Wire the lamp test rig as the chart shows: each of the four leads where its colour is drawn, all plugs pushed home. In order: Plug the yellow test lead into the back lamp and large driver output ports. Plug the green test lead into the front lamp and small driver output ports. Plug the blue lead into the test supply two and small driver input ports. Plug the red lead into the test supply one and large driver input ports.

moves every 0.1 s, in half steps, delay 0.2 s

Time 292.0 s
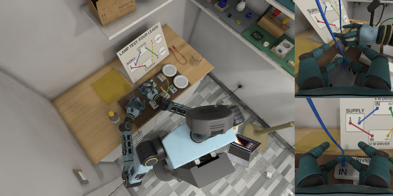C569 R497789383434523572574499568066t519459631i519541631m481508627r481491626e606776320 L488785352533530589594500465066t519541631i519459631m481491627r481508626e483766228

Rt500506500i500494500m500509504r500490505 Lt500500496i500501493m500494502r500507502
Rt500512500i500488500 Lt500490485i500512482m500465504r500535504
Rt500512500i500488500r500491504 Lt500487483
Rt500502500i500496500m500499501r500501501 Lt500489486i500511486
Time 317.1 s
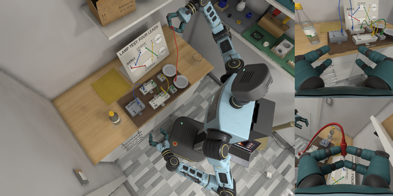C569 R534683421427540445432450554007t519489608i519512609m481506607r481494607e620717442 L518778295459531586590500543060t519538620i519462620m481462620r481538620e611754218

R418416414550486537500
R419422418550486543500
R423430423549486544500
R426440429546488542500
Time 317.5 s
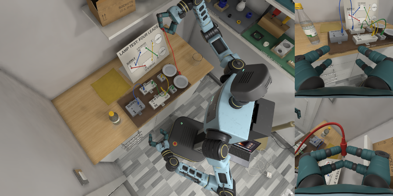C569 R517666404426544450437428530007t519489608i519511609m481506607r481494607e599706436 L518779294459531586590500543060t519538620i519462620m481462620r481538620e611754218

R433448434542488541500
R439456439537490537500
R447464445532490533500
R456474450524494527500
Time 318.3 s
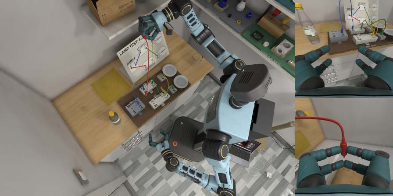C569 R494650382416534457471406483007t519488608i519511608m481506607r481494607e581694421 L518779294459531586590500543060t519538620i519462620m481462620r481538620e611754218

R493494487503498505500
R498496493
hold
hold
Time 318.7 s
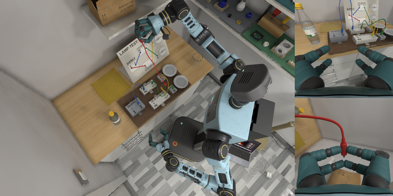C569 R491649377415531458476405479007t519488608i519511608m481506607r481494607e580692419 L518779294460531586590500543060t519538620i519462620m481462620r481538620e611754218

hold
hold
hold
R504500501
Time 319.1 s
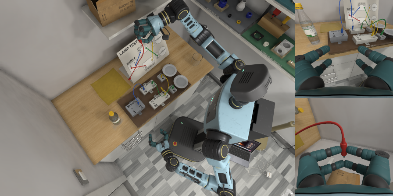C569 R490648377415531457476405479007t519488608i519511608m481506607r481494607e579692419 L518779294460531586590500543060t519538620i519462620m481462620r481538620e611754218

R506500502
hold
hold
hold
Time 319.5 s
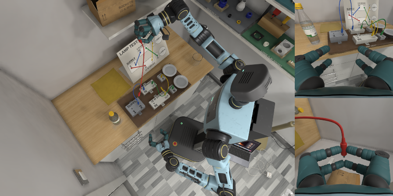C569 R490649377415531457476405479007t519488608i519511608m481506607r481494607e580693419 L518779294460531586590500543060t519538620i519462620m481462620r481538620e611754218

hold
hold
hold
hold
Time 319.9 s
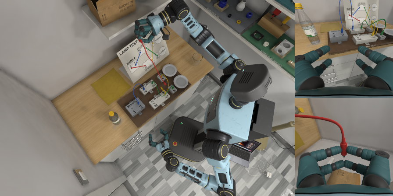C569 R491649377415531457476405479007t519488608i519511608m481506607r481494607e580693419 L518779294460531586590500543060t519538620i519462620m481462620r481538620e611754218

hold
hold
hold
B499504494
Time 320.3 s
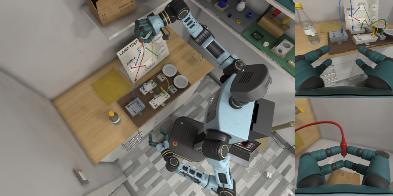C569 R491649377415531457476405479007t519488608i519511608m481506607r481494607e580693419 L518779294460531586590500543060t519538620i519462620m481462620r481538620e611754218

B498512484
B497521472
B496529461
B495536451
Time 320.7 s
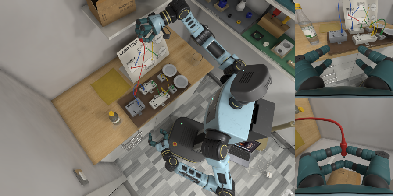C569 R492649379414531459476405479007t519488608i519511608m481506607r481494607e582693418 L518778295461531587591500541060t519538620i519462620m481462620r481538620e609754216

B495542443
B494548435
B494552429
B494555425
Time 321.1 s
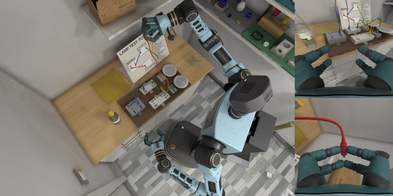C569 R498648381409531472473405483007t519488608i519511608m481506607r481494607e593693408 L512778295474531592596500527060t519538620i519462620m481462620r481538620e591754205

B494557422
B494558421
B494557423
B494554426
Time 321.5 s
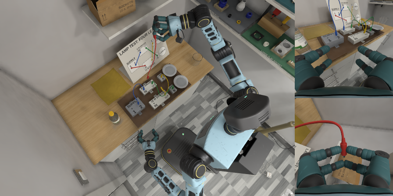C569 R510649385405531493470405489007t519488608i519511608m481506607r481494607e607693390 L504778298495531595600500505060t519538620i519462620m481462620r481538620e561754192

B495551430
B495546437
B495541445
B495534454
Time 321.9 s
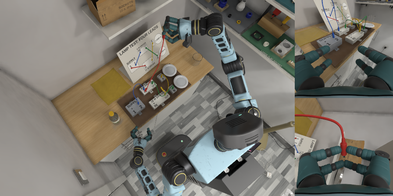C569 R521648385406531514468405496007t519488608i519511608m481506607r481494607e618693369 L496779302517530594599500483060t519538620i519462620m481462620r481538620e528754187

B496526463
B497518475
B499510487
hold
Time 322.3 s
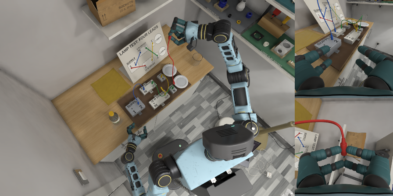C569 R528649385409531528468405501007t519488608i519511608m481506607r481494607e622693354 L491779306530530590595500469060t519538620i519462620m481462620r481538620e506754187

hold
hold
hold
hold
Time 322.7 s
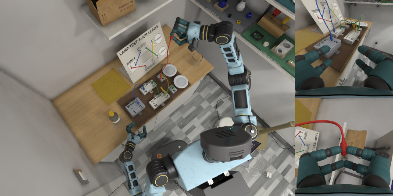C569 R529649385410531530468405501007t519488608i519511608m481506607r481494607e622693352 L491779307532531590594500467060t519538620i519462620m481462620r481538620e503754187

hold
hold
hold
hold
